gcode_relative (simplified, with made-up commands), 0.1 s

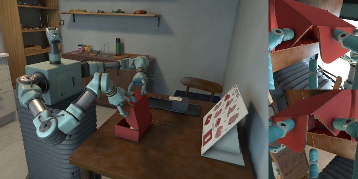R 512 -3 184, 21 67 -71, -61 -47 -63, 73, tips 0 -44 147, 40 23 147, -38 22 146. L 507 160 184, 25 -66 -70, 64 -44 64, 73, tips 0 44 147, 40 -23 147, -38 -22 146. Base. Camera 933 -850 620, -39 86 -34, 90 43 4

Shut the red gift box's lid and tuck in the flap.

T1 G91 G1 X-1.8 Y1.2 Z-1.4 A0.3 B-0.6 C-0.1 S72.2
T2 G91 G1 X-1.5 Y-0.3 Z-1.6 A0.4 B-0.4 C0.1 S71.6
